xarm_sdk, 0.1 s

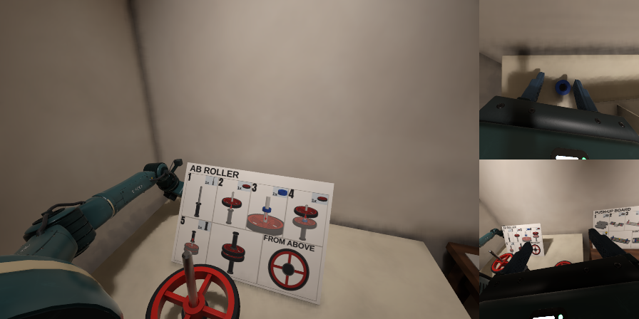R 273 -303 474, 85 47 -22, 49 -87 2, 110. L 577 598 56, 58 1 -81, 2 -100 0, 56. Base. Head 33 25. Camera 107 50 546, 76 49 -42, 54 -84 0
right.set_servo_cartesian([273.0, -303.0, 473.7, 173.5, -77.3, 35.7])
right.set_gripper_position(850)
left.set_servo_cartesian([576.6, 597.5, 55.6, 180.0, -35.4, 1.4])
left.set_gripper_position(435)
base.move(0.0, 0.0, 0.0)
head.move(33.0, 25.0)

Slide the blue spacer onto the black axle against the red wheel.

right.set_servo_cartesian([272.9, -303.0, 473.8, 173.5, -77.3, 35.7])
left.set_servo_cartesian([576.7, 597.4, 54.4, 180.0, -35.5, 1.4])
